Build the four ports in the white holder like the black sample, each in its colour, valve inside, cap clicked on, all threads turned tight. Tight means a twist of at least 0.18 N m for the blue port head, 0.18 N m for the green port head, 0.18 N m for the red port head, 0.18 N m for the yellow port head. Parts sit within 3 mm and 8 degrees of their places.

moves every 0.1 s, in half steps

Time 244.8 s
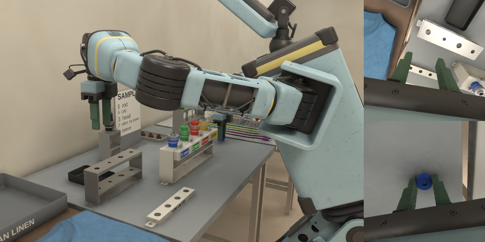C515 R548621630499600501547500588028e619542652 L447567478500600500533500595044e492526418

R496420489
R487410475
R480410461
R472418446
R467426437e439462502 Le501500502
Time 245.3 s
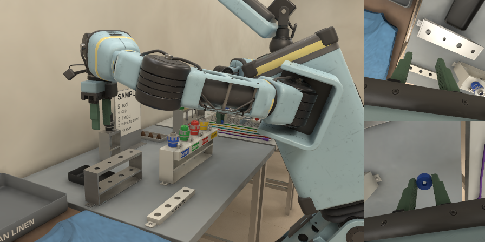C515 R544598621499600501548500588028e615537653 L447567478500600500533500595044e492526418

R462434429e427454496
R460442423
R461448418
R458450417
R455458416
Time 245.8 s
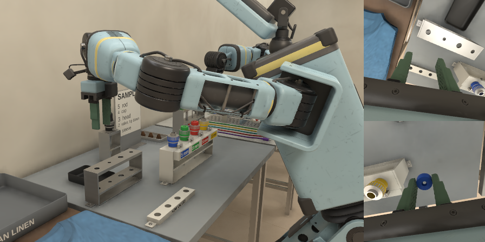C515 R534582600500600501548500588028e593525650 L447566478500600500533500595044e492526418

R455462414e411452466
R454464412e410452455
R454466412e412460450
R454472412e414466443
R453472410e418466436
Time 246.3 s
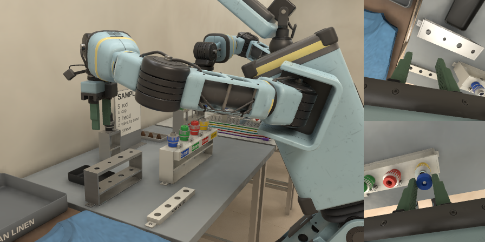C515 R521573576500600500548500588028e569514637 L447567478500600500533500595044e492526418

R453472410500500500500e423470432
R453472410e428474428
R453474410e433478424
R453476408e438480420
R453482408e441488417
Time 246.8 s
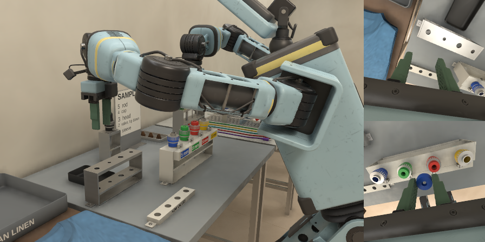C515 R509566551500600501548499588028e550507617 L447567478500600500533500595044e492526418

R450482407e446490413
R450490407e451494409
R453498408
R461516425
R470532445
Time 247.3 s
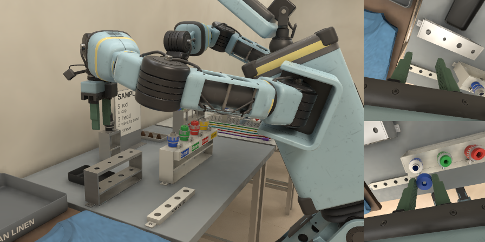C515 R497565527500600500547499588028e537507594 L447567478500600500533500595044e492526418

R484538472
R495534491
R500520500
hold
hold
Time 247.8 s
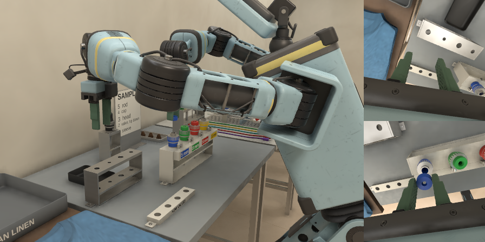C515 R495571523500600500547500588028e534510590 L447567478500600500533500595044e492526418

R501508502
R501520502
R501536502
R501546502
R502544499
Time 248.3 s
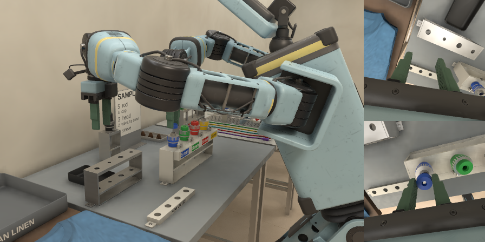C515 R495580523500600500548500588028e533514591 L447567478500600500533500595044e492526418

R502534499e496512499
R500524500e497506497
R500516500e497506497
R500508500e499500498
hold
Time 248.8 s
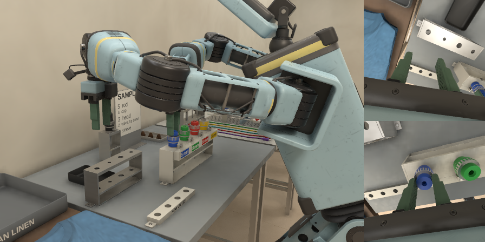C515 R495584523500600500547500588028e532516591 L447567478500600500533500595044e492526418

hold
hold
R500500500500500500510
R500500500500500500508
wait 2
R500498500
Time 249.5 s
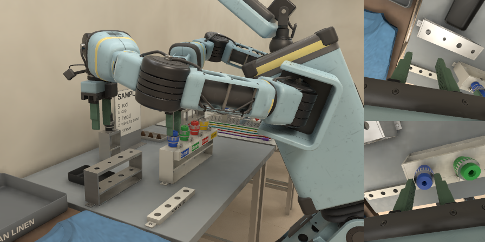C515 R495584523500600500547500588036e532516590 L447567478500600500533500595044e492526418

R500490500
R500482500
R500482500
R500486500
R500492500
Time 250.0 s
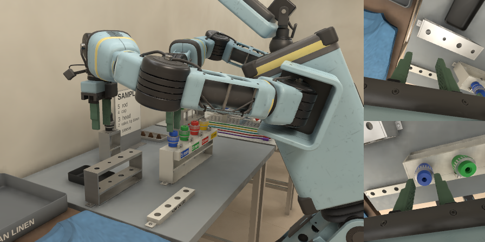C515 R495581523500600500547500588036e533514591 L447567478500600500533500595044e492526418

hold
hold
R500500500500500500476
hold
hold
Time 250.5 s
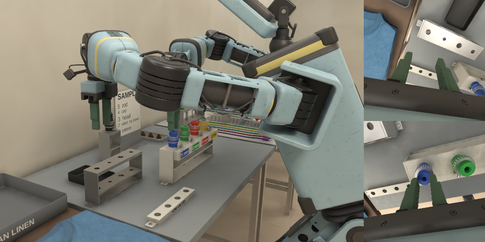C515 R495580523500600500547500588013e533514591 L447567478500600500533500595044e492526418

hold
R500504500
R500512500
R500518500
R500518500
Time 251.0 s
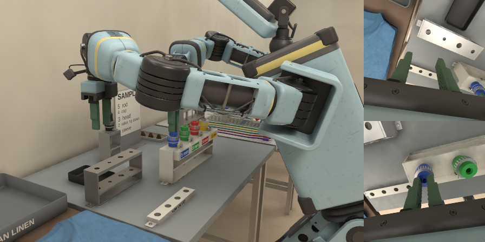C515 R495582523500600500547500588012e533515591 L447567478500600500533500595044e492526418

R500518500
R500522500
R500524500
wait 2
R500510500
R499498503
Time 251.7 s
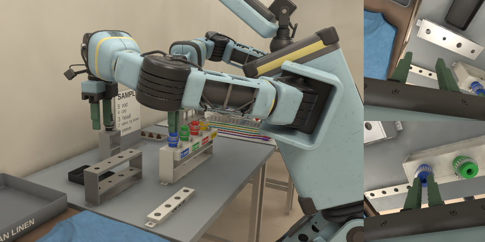C515 R495583523499600500547500588012e533515591 L447567478500600500533500595044e492526418

R494486508
R485478518501500502530
R468494537501502504500
R452520555502504506500
R441538567504504505500
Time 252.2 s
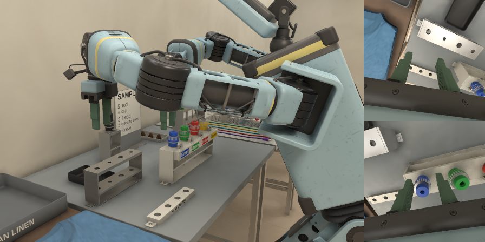C515 R489582531497600501549500587042e533516594 L447566478500600500533500595044e492526418

R440546570504504505500
R439550568505504507500e498530518
R441552567505504507500e498528513
R441552567503504508500e498530511
R442556569503504508500
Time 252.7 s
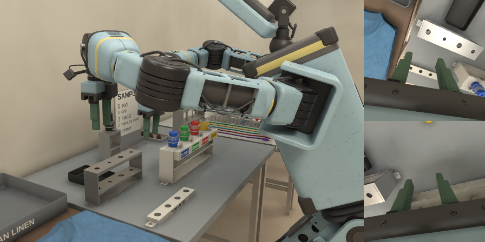C515 R472596549492600505552500585042e533525599 L447567478500600500533500595044e492526418

R441552567505504507500
R443556567505504507500
R444550562505504507500
R449546558504504505500
R462534543504502505500
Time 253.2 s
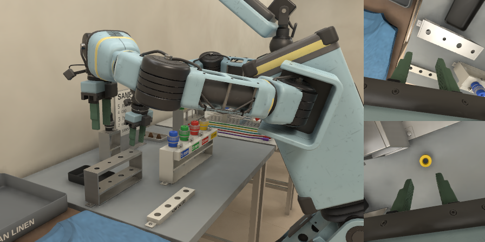C515 R457609567487599509555500583042e531536598 L447567478500600500533500595044e492526418

R477522525501502504500
R489508510
R497502503
hold
hold
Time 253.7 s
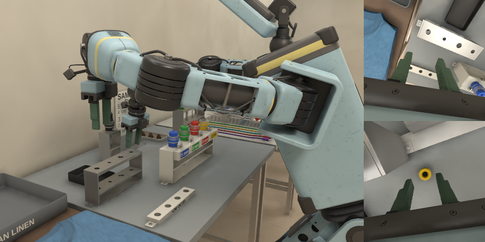C515 R454612570486599509556500583042e530539597 L447567478500600500533500595044e492526418

R500512500
R500524500
R500542500
R500550500
R500544500
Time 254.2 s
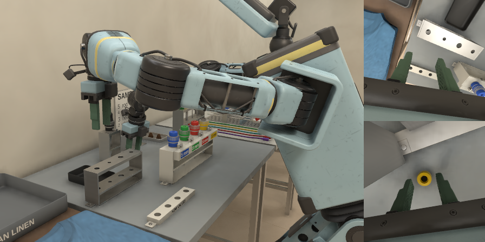C515 R454621571486599509556500583042e530544595 L447567478500600500533500595044e492526418

R500530500
R500514500
hold
R500500500
R500500500500500500482
hold
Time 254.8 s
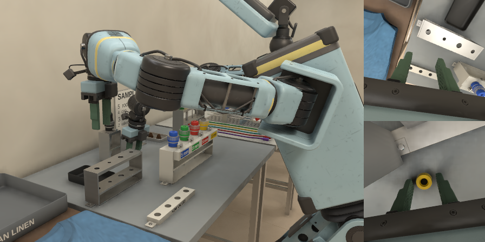C515 R454624571486599509556500583037e530546595 L447567478500600500533500595044e492526418

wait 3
R500500500500500500494
hold
hold
R500486500
R502470499
R509446501
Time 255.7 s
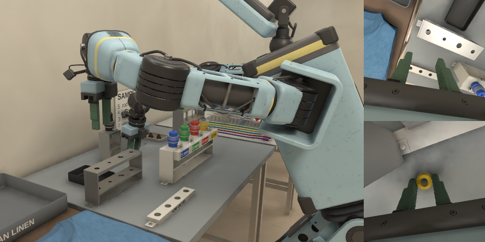C515 R454621570486599509556500583028e530544595 L447567478500600500533500595044e492526418

R520426502
R539416503e524430549
R561420504e531426557
R574428506
R579430506
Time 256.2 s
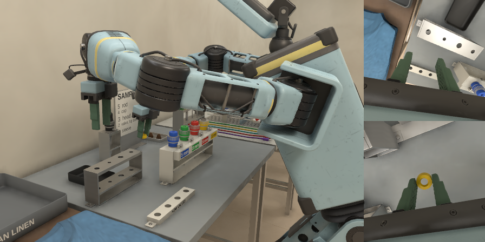C515 R466600571485598510556500583028e537527609 L447567478500600500533500595044e492526418

R580436506
R583440507
R587442505
R589444505e555452542
R589444507
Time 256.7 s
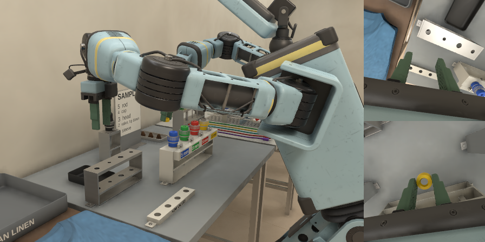C515 R488584573485598510556500583028e551514622 L447567478500600500533500595044e492526418

R587446507
R589450507
R589452507
R589454507e561472529
R587460505e561476527
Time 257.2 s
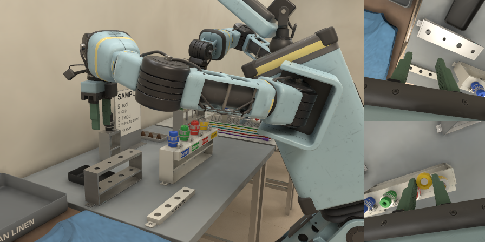C515 R512570575485598510556500583028e567505632 L447567478500600500533500595044e492526418

R572480504
R550500504e526510520
R525516504e505524515
R507524502e493528511
R500516500e493516505
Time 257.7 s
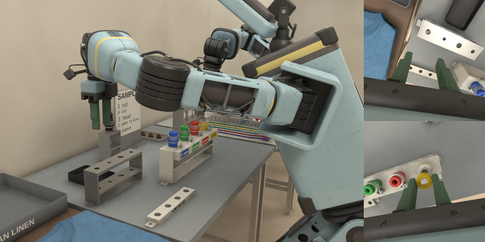C515 R524570576486599509556500583028e573508637 L447567478500600500533500595044e492526418

hold
hold
hold
R498510501
R496522501
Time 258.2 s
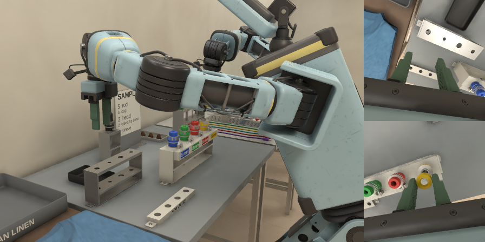C515 R523572576486599510556500583028e572509637 L447567478500600500533500595044e492526418

R498536501
R500546500
R500544500
R502534499
R500522500e496504499
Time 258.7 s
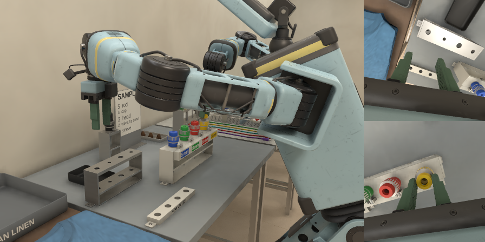C515 R523582576486599510556500583028e570514638 L447567478500600500533500595044e492526418

R500516500
R500508500
hold
R500500500
hold
R500500500500500500510
R500500500500500500508
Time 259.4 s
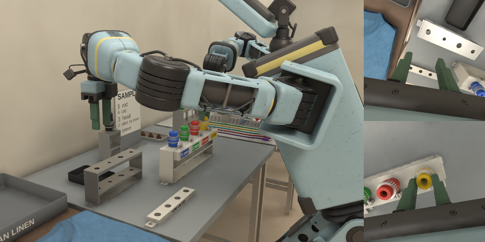C515 R523584577486599510556500583029e569514637 L447567478500600500533500595044e492526418

hold
hold
R500500500499500498500
R500496500496500495500
R498490501492500490500
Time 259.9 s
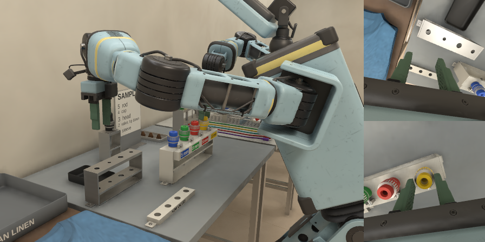C515 R523583577488599508556500583036e569514638 L447567478500600500533500595044e492526418

R500488500491500486500
R500488500491500486500
R500490500492500488500
R500490500492500490500
hold
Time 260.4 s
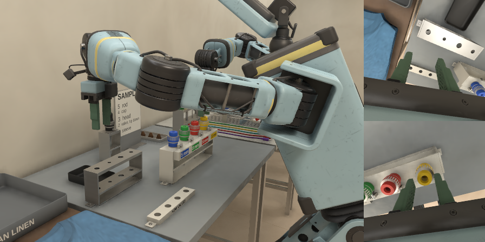C515 R523580577499600500556501583036e570515638 L447567478500600500533500595044e492526418

R500498500
hold
R500500500500500500476
hold
hold
hold
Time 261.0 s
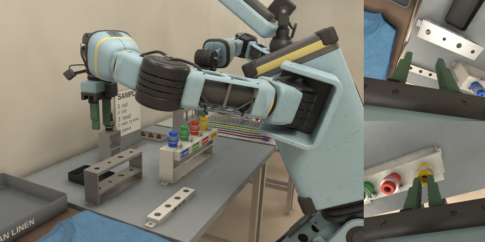C515 R523580577499600500556501583012e570515639 L447567478500600500533500595044e492526418

hold
hold
R500504500
R500512500
R500516500
R500518500
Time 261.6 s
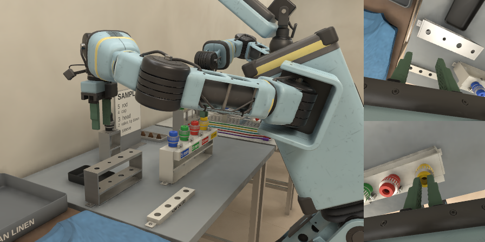C515 R523582577499600500556501583012e570516639 L447567478500600500533500595044e492526418

R500518500
R500522500
R502524499
R502524499499500498500
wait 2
R502510499
R501494502499500498528e504492499
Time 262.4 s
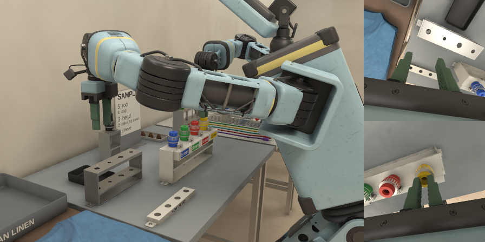C515 R523582577499600500556500583012e569517639 L447567478500600500533500595044e492526418

R499472515499498498500e516484503
R495452534
R490454563498496501500
R486468588500496500500
R482480600500496500500
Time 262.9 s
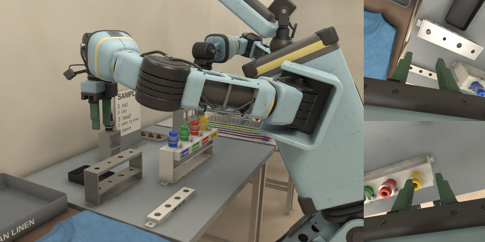C515 R521573589500600500554500584040e578516643 L447567478500600500533500595044e492526418

R483486602500494500500e546516522
R485488601e542510517
R484488603503496501500e534510513
R482490604503496501500e527512512
R484490603500494500500e518514509
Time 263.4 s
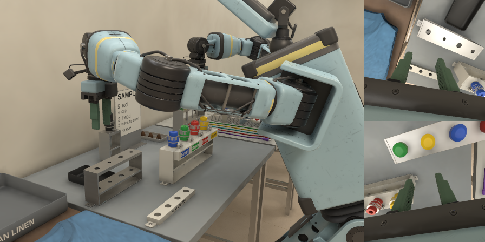C515 R517570617500600500550500586040e589520647 L447566478500600500533500595044e492526418

R483490597e512506504
R484492588500496500500
R489492565
R494496542503498501500
R496498518
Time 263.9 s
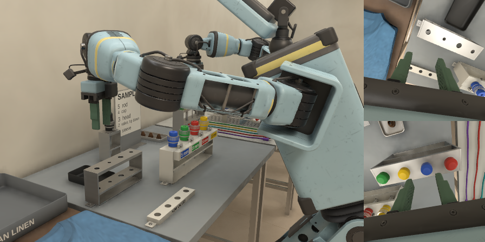C515 R513568638500600499547500588040e590521648 L447567478500600500533500595044e492526418

hold
hold
hold
R500516500
R502534499
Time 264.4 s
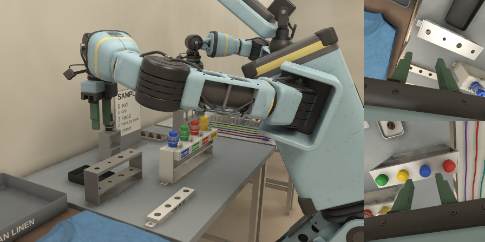C515 R513568638500600500547500588040e590522648 L447567478500600500533500595044e492526418

R504552501
R504556501
R502550499
R500536500
R500520500
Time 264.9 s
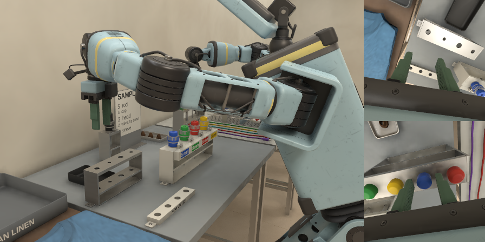C515 R514581638500600500547500588040e591527650 L447567478500600500533500595044e492526418

hold
hold
R500500500500500500480
hold
hold
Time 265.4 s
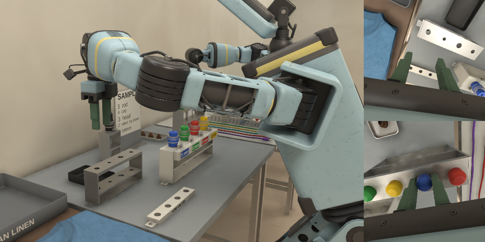C515 R514582638500600500547500588026e591527650 L447567478500600500533500595044e492526418

hold
hold
R500500500500500500493
R500500500500500500504
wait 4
R500484500
R500466500
R498436501e498474494
R500412500e497460491
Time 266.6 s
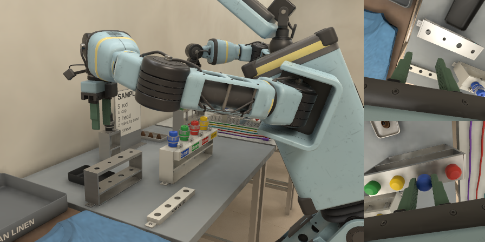C515 R514575638500600500547500588025e591524649 L447567478500600500533500595044e492526418

R500394500
R500390500
R498390501
R498390501
R498394494e481452477
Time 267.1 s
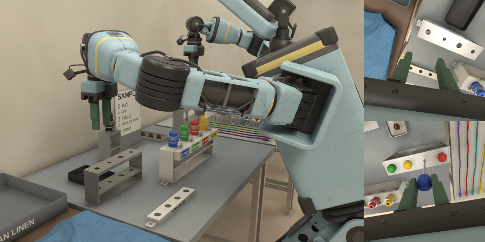C515 R514545638500600500547500588025e588514645 L447567478500600500533500595044e492526418

R497404484e478452474
R492422454e475458473
R487444422e471464472
R482466402e469468473
R482480394e467472471
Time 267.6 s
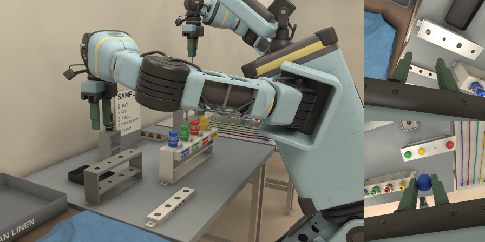C515 R511527623500600500547500588025e581503638 L447566478500600500533500595044e492526418

R480492390e466476470
R480498390e461478467
R480502390e460478465
R480502390e458478460
R482504390e456478454
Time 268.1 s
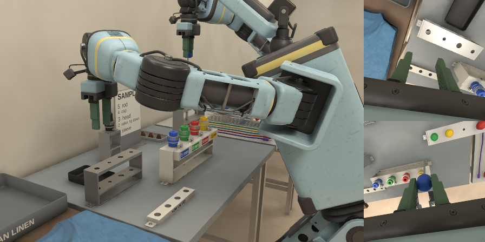C515 R506526593500600500547500588025e571496629 L447567478500600500533500595044e492526418

R483502392e455478450
R481502392500500500500e455478446
R480504390e453480438
R480504390e453484434
R480502390e456486431
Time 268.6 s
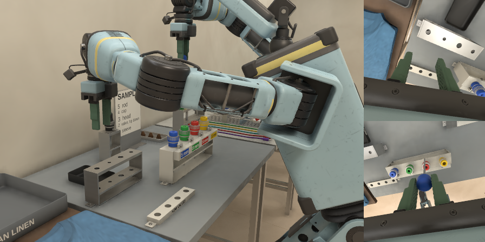C515 R501527563500600501547499588025e559491613 L447567478500600500533500595044e492526418

R481502392e457488426
R481506392e459492421
R480510390e462496418
R482514396e464500417
R484524408e468506428
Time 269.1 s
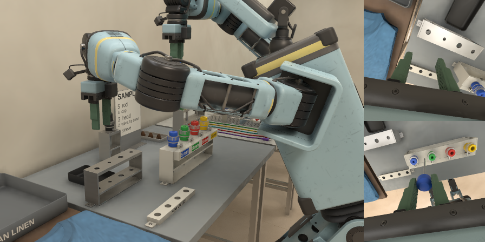C515 R497529534500600500547499588025e548489591 L447567478500600500533500595044e492526418

R487534428e475512447
R492536460
R495532487
R500518500
R501506502
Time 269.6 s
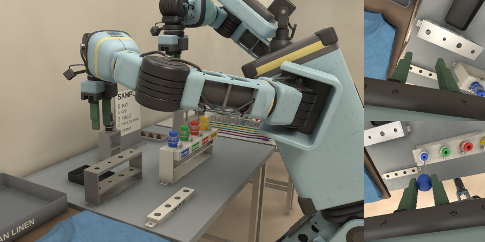C515 R495537524500600500547500588025e544492584 L447567478500600500533500595044e492526418

hold
hold
R501508497
R501518497
R501524497
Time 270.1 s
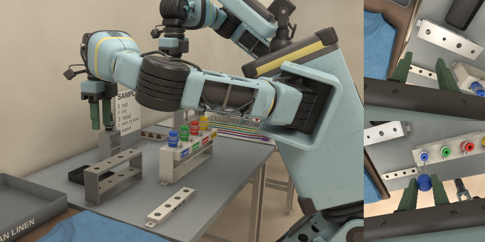C515 R495540523500600500547500588025e543492584 L447567478500600500533500595044e492526418

R499528498
R500534500
R501544502
R500566500e491518510
R500590500e484526510
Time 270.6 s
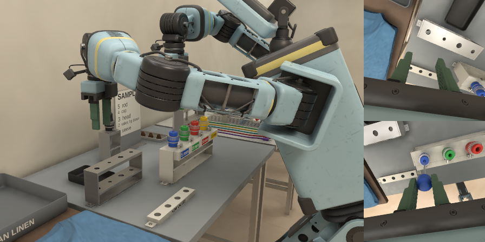C515 R495554523500600500547500588025e541496586 L447567478500600500533500595044e492526418

R502604499e481536511
R503606501e478542510
R503598501e480538505
R500582500
R500560500
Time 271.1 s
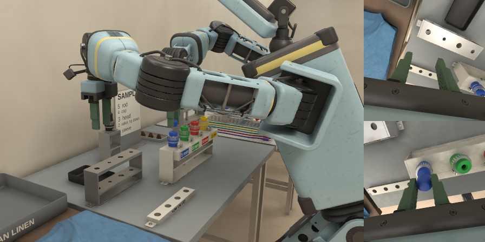C515 R495579523500600500547500588026e536506588 L447567478500600500533500595044e492526418

R500538500
R500516500
hold
R500500500
hold
R501500502500500500511
